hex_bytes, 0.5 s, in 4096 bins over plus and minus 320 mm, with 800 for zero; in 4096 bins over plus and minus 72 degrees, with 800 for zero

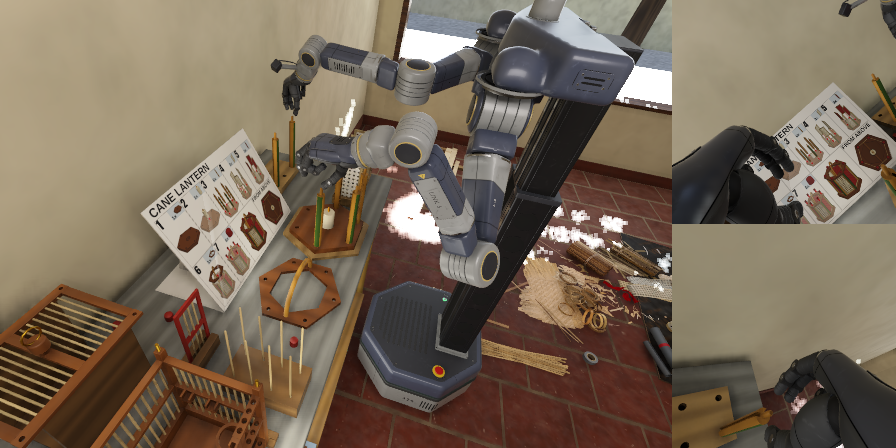R -105 484 1144, 0 100 0, -48 0 88, 33, tips 15 23 124, 24 71 125, 6 71 125, -10 41 66, -21 39 60. L -5 399 613, -32 93 19, 81 37 -45, 32, tips 15 -23 124, 24 -70 125, 6 -70 126, -10 -40 66, -22 -39 60. Base. Camera 735, 6 65 76, 100 -9 0

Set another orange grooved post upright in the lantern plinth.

7F97FE92C800800800C3D7FF8238008007E68008007DA800800800800800800800800800800800800800AA5800800800800800800800800800800800800800800800800800800
